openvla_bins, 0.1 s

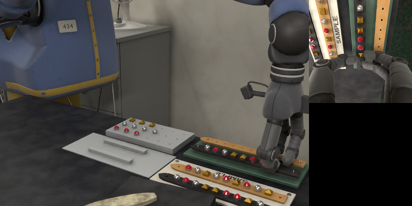R 247 124 771, 0 95 32, 62 -26 74, 13, tips 0 -19 159, 15 17 160, -15 16 160. Base. Camera 396, 0 -95 -32

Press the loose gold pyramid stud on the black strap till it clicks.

128 126 127 128 128 128 22 128 128 128 128 128 128 128 128 128 128 128 128
